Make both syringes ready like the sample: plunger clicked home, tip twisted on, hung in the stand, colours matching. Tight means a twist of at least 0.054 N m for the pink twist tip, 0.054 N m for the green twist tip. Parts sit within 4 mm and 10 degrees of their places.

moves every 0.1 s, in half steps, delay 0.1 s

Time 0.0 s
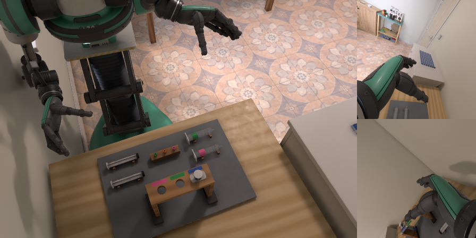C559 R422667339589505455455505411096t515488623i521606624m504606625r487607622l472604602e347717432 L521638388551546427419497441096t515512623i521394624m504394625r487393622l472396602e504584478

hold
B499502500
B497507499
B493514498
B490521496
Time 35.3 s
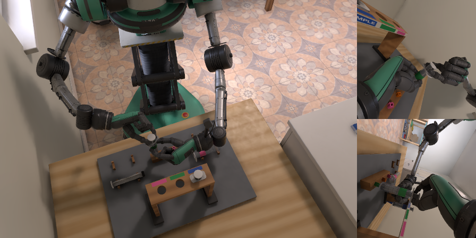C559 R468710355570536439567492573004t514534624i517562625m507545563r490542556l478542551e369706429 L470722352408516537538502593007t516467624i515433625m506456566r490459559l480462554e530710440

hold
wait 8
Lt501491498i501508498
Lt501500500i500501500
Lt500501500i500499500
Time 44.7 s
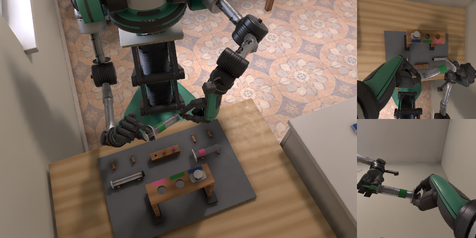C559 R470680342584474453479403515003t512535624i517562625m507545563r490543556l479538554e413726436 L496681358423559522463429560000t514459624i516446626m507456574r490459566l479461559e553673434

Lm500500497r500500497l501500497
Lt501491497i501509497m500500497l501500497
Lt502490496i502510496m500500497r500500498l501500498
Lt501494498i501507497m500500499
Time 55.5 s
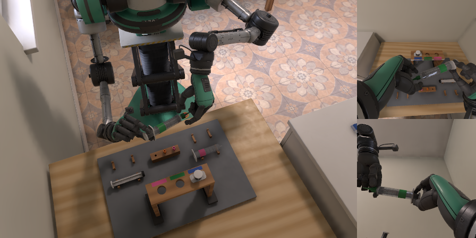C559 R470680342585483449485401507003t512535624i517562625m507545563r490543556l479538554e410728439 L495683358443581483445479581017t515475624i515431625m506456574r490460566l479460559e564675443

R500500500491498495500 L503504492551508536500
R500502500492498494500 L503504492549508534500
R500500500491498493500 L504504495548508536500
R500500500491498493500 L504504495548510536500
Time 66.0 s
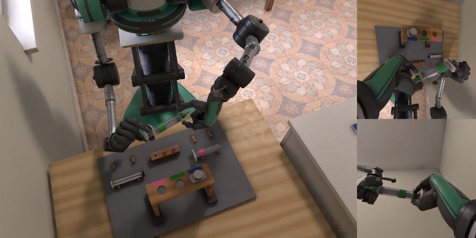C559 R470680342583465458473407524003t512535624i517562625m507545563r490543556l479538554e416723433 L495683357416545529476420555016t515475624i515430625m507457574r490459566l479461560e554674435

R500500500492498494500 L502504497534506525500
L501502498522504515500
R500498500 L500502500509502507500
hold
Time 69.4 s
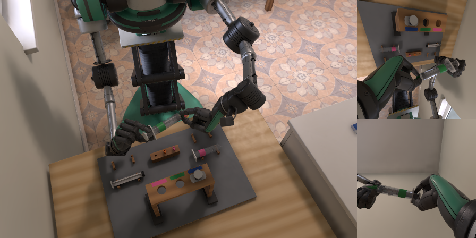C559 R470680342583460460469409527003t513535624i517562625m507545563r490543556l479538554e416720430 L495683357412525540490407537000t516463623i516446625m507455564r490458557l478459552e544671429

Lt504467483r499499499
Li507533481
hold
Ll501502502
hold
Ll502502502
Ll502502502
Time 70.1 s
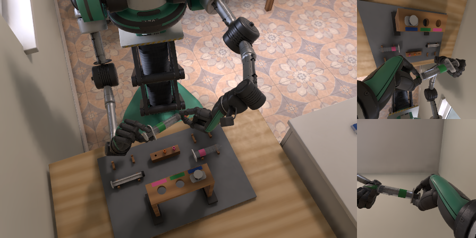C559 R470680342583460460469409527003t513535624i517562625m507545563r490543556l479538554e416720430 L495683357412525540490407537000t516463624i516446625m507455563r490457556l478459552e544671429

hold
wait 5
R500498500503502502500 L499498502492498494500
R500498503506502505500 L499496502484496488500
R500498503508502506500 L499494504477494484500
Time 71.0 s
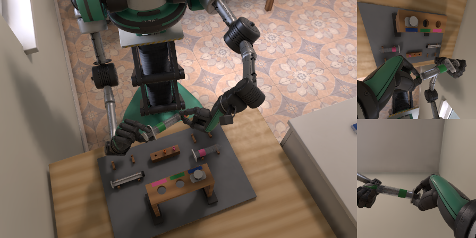C559 R470680341583462459470408526003t513535624i517562625m507545563r490543556l479538554e416721430 L495683357412529538488409539000t516463624i516446625m507455563r490457557l480462554e545672430

R500498503509502507500 L499494504475494483500
R502498501508502506500 L498496503478496485500
R499498502506502505500 L499496502483498486500
R500498500506502505500 L499496502484498488500
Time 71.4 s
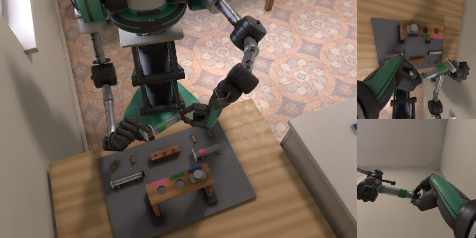C559 R470680342584467456475406522003t512535624i517562624m507545563r490543556l479538554e414723433 L495683358415543530477418552000t516463623i516445625m507455563r490457557l480462554e551673433

R500500500506502505500 L499496502484496488500
R500498500506502505500 L498496503483496489500
R499498502506502505500 L499496502483496489500
R500498503506502505500 L499498502484498488500
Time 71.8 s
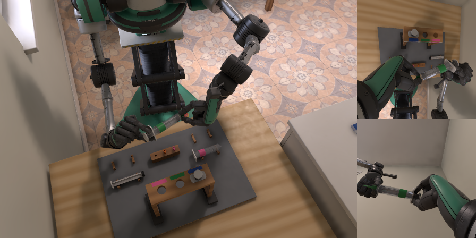C559 R470680342584472454478404518004t512535624i517561624m507545563r490543556l479538554e413725435 L495682357418553523469426560000t516462623i516445626m507455563r490457557l480462554e554674435

R500498503506502505500 L498498503484498488500
R500498500506500505500 L498496503483496486500e518494512
R500498500506500505500 L498496503482496488500
R502498501508502506500e482504506 L499496502483496489500
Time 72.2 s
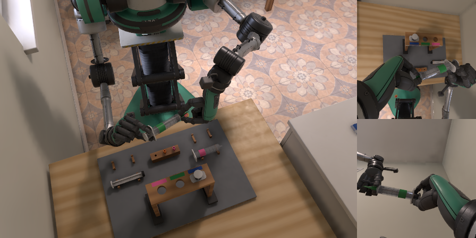C559 R470680342585477452481403514004t512534624i517561624m507545563r490543556l479538554e411726436 L495682357423563514461437567000t516462623i516445626m507455563r490457557l480462554e557673437

R500498503506502505500 L499498502486498489500
L499498502491498493500
hold
R501500498502500501500
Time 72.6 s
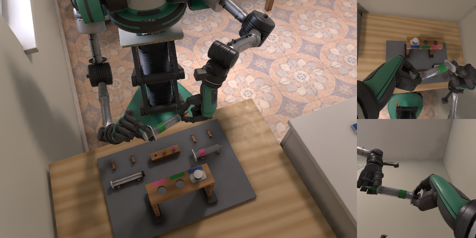C559 R470679342585480451484402511004t511533624i517560624m507545563r490543556l479538554e409726437 L495682358427568508457445571000t517462623i516444626m507455563r490457557l480462554e559673438

L500498500498500499500
hold
L499498502497500498500
R500498503503502502500 L499498502494498495500
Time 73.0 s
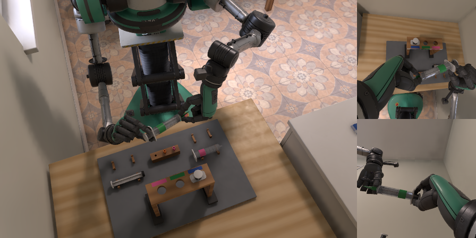C559 R470680342585481451484402511004t511533624i517560624m507545563r490543556l479538554e409726437 L495682357427568508456445571000t517462623i516444626m507455563r490457557l480462554e559673439

R500498503505502504500 L499498502491498493500
L499498502489498491500
R500500500503500502500 L499498502491498493500
R500500500503500502500
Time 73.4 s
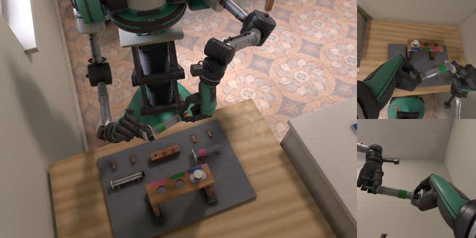C559 R470679342585483450485401509004t511533624i517559623m507545563r490543556l479538554e408727438 L495682358430572503453451574000t517462623i516444626m507455563r490457557l480462554e560673439

L500498500497500498500
hold
hold
hold
Lt501483493i503519492l500500501
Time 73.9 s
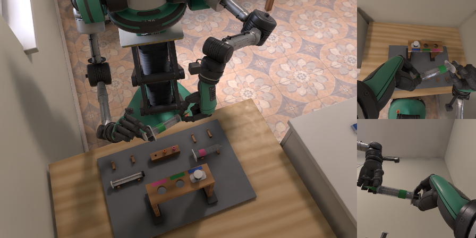C559 R470680342585484450486401508004t511533624i517559623m507545563r490543556l479538554e407727438 L495682357431573502452453575000t517462623i516444626m507455563r490457557l480462554e561673440

Lt499500500i500501500l500500501
Lt500501500i500499500l501500500
Lt500501500i500499500l501500500
L499500502t501501499i500499499
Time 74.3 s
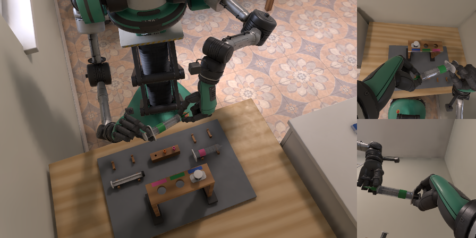C559 R470680342585484450486401508004t511533624i517559623m507545563r490543556l479538554e407727438 L495682357431573502452453575001t516464623i516441627m507455563r490457557l479462554e561673440

Lt501502499i500499499
Lt500509501i499492499m500500502r500501502l500500502
Lt499513501i499488499m500501507r500502506
Lt499509501i500491499m500500505l500499504
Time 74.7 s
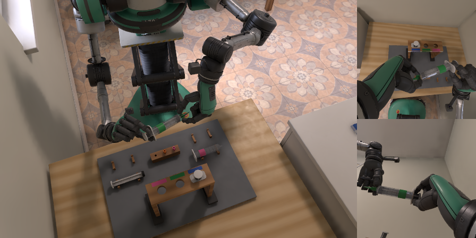C559 R470680342585484449486401508004t511534624i517559624m507545563r490543556l479538554e407727438 L495682358431573501452454575008t516469623i515437625m507456564r490458558l479462555e561673440

Lt499503501i500497500m500500503r500501503
Lm500500502r500500502l500499503
Lm499501505r500500502
hold
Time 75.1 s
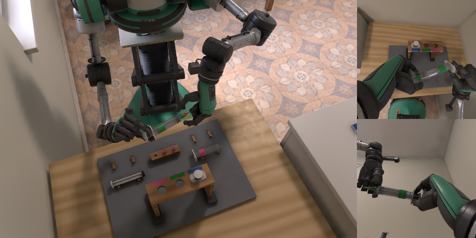C559 R470680342585484449486401508004t511534624i517559624m507545563r490543556l479538554e407727438 L495682358431573501452454575017t515475625i515431625m507456570r490459563l478461559e561673440

Lr500500502
Lm500499502r500500502
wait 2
L512490502t500504500i500497500
R500498500499500502500 L523482503
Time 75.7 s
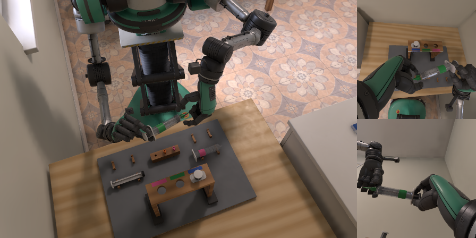C559 R470680342585484449486401508004t511534624i517559624m507545563r490543556l479538554e407727438 L495682358432573501452454575017t515475625i515430625m506456574r490459566l478461559e561673440

R505490497498506512500 L533480503498500496500
R512482492494512523500 L536490506495502491500
R517472488491518537500 L535506507489504481500
R521468486489522545500 L534526509487506472500
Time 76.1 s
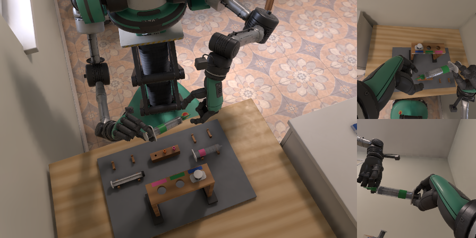C559 R471678341584490446494401510004t511534624i517559624m507545563r490543556l479538554e405726437 L501679358434575500451456576022t515479625i515428625m506456574r490459566l478461559e563671441

R524464486489524550500e427460460 L530548511481508459500
R527462483488526554500 L528564512476510453500
R528462481486526556500 L522576515473510448500
R528464481488526554500 L514578514473510448500e518512522
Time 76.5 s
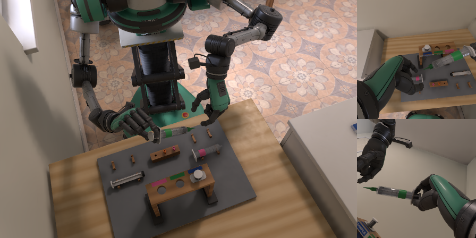C559 R476673337574512434530406516004t511534624i517559624m507545563r490543556l479538554e392718429 L508688360455589493447479582022t515479625i515428625m506456574r490459566l478461559e567673446

R522474482489522542500 L506566512478508457500
R514482483492518532500 L501550508485506468500
R516488487494512526500 L497542508487504474500
R513484487494512523500 L495540506489504476500
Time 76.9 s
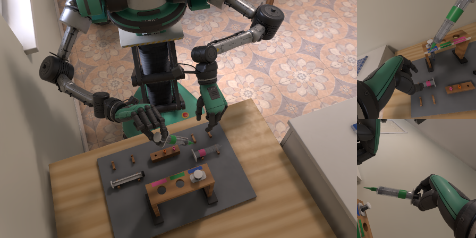C559 R482669333557527422559421517004t511534624i517559624m507545563r490543556l479538554e377696417 L511702362483597481450508586022t515479625i515428625m506456574r490459566l478461559e570675449

R515488484494514523500 L493544505487504474500
R516488480493516528500 L491550505485506470500
R519492477494516533500 L489556507484506469500
R527492476493518538500 L487562507485506468500e486520489
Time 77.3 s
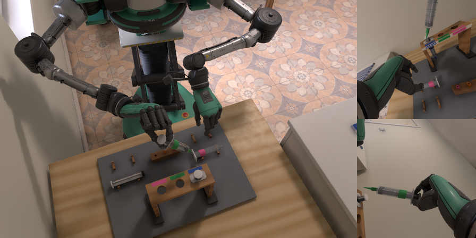C559 R484667330545532416573433514004t511534624i517559624m507545563r490543556l479538554e373667412 L511711362500596472456525586022t515479625i515428625m506456574r490459566l478461559e569679449

R535494472491522544500 L488572503482506465500e478524485
R539494467489524550500e614340517 L494578498483506466500e477528487
R540494466490522548500e649344537 L502570491489504478500
R535494469490520541500e663372553 L507550488
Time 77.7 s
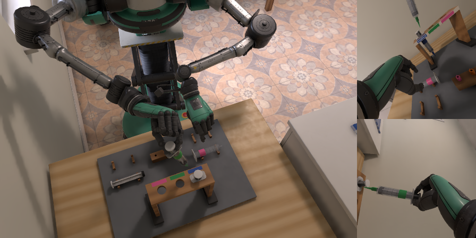C559 R489667323523536409591458506004t511534624i517559624m507545563r490543556l479538554e388638412 L509725362521590461469544584022t515479625i515428625m506456574r490459566l478461559e565684446

R524496473494514526500e624430540 L506528489498500499500
R516500480497506513500e570478518 L502510494
R507508488501502506500e530500504
hold
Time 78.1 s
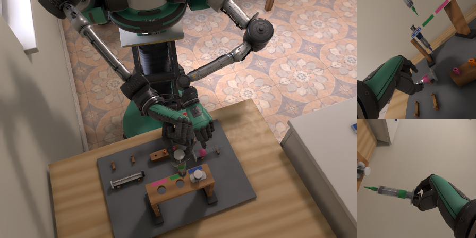C559 R493667317506534406597477498004t511534624i517559624m507545563r490543556l479538554e412622419 L511732360524588459471547583022t515479625i515428625m506456574r490459566l478461559e563686446

hold
hold
hold
hold
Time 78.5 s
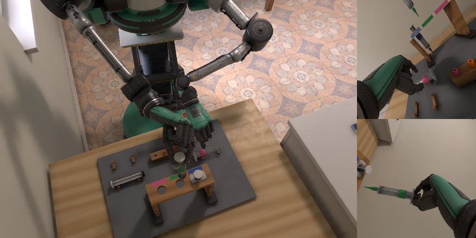C559 R493667316505534406598478498004t511534624i517559624m507545563r490543556l479538554e413622419 L510732360524588459471547583022t515479625i515428625m506456574r490459566l478461559e563686446

hold
hold
hold
R495520496502500504500
R489542491507500508500
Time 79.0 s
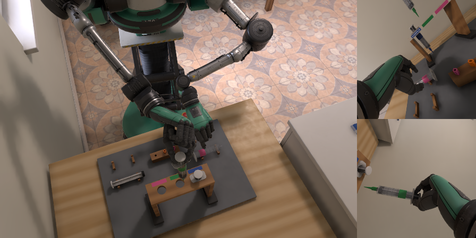C559 R494668316505534406598479498004t511534624i517559624m507545563r490543556l479538554e413622419 L510732360524588459471547583022t515479625i515428625m506456574r490459566l478461559e564686446

R489554491
R494548495e497522485
R497544500e497522485
R499536502e499518489
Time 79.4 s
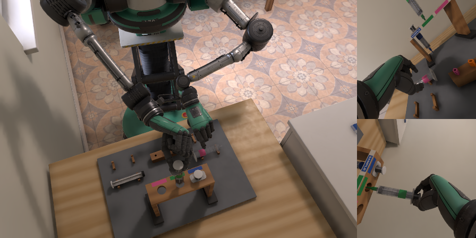C559 R492678315504537407598482497004t511534624i517559624m507545563r490543556l479538554e413626416 L510732360524588459471547583022t515479625i515428625m506456574r490459566l478461559e564686446

R499530502e497516490
R500522500e496514492
R500516500e495514491
R498514499e492512494
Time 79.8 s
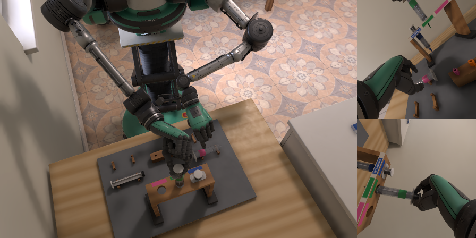C559 R492684315505537407598482498004t511534624i517559624m507545563r490543556l479538554e413629414 L511732360524588459471547583022t515479625i515428625m506456574r490459566l478461559e563686446

R497518500e491514493
R499528502e490520490
R499540502e490530484
R497554500502502501500e485542480
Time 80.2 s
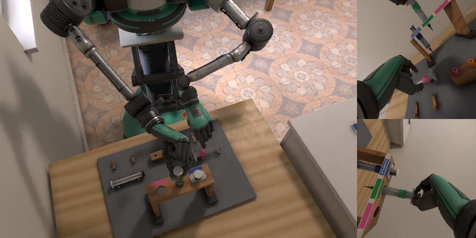C559 R492688315505537407598482498004t512534624i517559624m507545563r490543556l479538554e411632412 L510732360524588459471547583022t515479625i515428625m506456574r490459566l478461559e563686446

R496564499e484556475
R496568499e482562475
R497560498e482560481
R496550499499500502500e482556483
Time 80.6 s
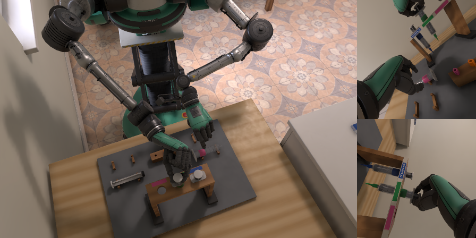C559 R491701315504538407598482497004t513534624i517560624m507545563r490543556l479538554e408642408 L510732360524588459471547583022t515479625i515428625m506456574r490459566l478461559e564686446

R496534499e489536491
R497528500
R497514498
R497510498
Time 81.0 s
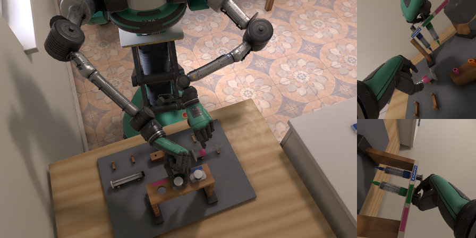C559 R492708316504537407598483497003t513535624i517561624m507545563r490543556l479538554e406650406 L511732360524588459471547583022t515479625i515428625m506456574r490459566l478461559e564687446

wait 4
R494504498
hold
hold
hold
